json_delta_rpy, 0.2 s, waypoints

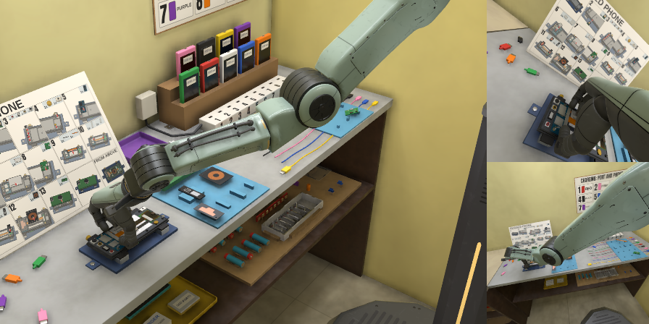R 543 541 30, 2 -1 -100, 99 -14 3, 27, tips 22 23 129, 22 86 131, 8 52 90, -13 48 79. Camera -282 1248 874, 48 -70 -52, -82 -57 1

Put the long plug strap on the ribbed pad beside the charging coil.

{"arm": {"position": {"x": -0.1, "y": -0.1, "z": 0.0}, "grip": 0.22, "thumb": {"thumb_x": 0.0, "thumb_y": -0.3, "thumb_z": 0.0}, "index": {"index_x": 1.0, "index_y": -5.0, "index_z": 0.0}, "middle": {"middle_x": 0.0, "middle_y": 0.0, "middle_z": 0.1}, "ring": {"ring_x": 0.0, "ring_y": 0.0, "ring_z": -0.2}}}
